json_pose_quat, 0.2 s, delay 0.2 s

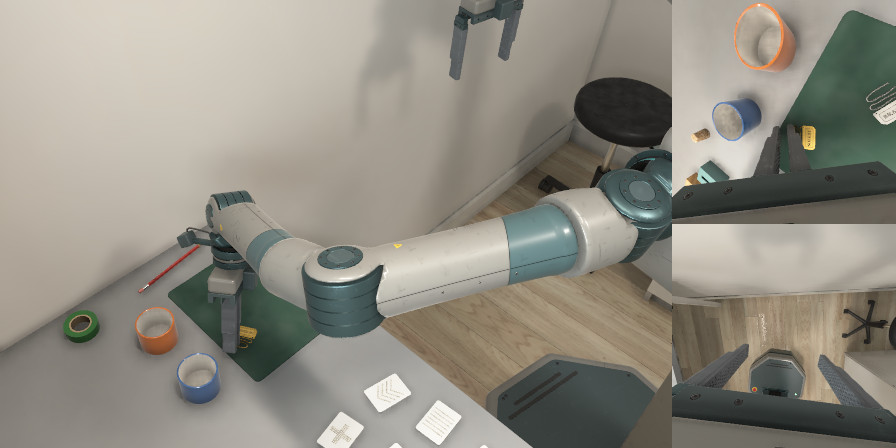R 603 16 1035, 0 0 -100, 0 -100 0, 128. L 427 730 781, -27 24 -93, 69 -62 -37, 13. Camera -267 983 1825, 58 -40 -71, -56 -83 2
{"right": {"position": [0.603, 0.016, 1.035], "rotation": [0.001, 1.000, -0.001, -0.001], "gripper": 0.128}, "left": {"position": [0.427, 0.730, 0.781], "rotation": [0.170, -0.897, -0.401, 0.077], "gripper": 0.013}}

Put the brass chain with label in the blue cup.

{"right": {"position": [0.602, 0.016, 1.035], "rotation": [0.001, 1.000, -0.001, 0.000]}, "left": {"position": [0.428, 0.728, 0.775], "rotation": [0.008, -0.913, -0.408, 0.002]}}
